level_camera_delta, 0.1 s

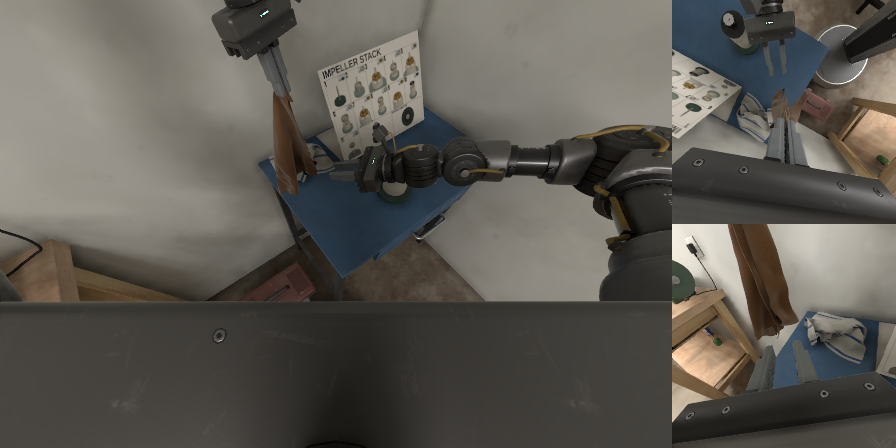R 2 457 401, -88 39 28, 30 0 95, 26. L -100 249 417, 17 98 -3, -61 8 -79, 3. Base. Head 0 62. Camera 1440, 0 88 47, 100 0 0

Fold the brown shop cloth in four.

R491502500501497504500 L498495499500510500501 B500500500
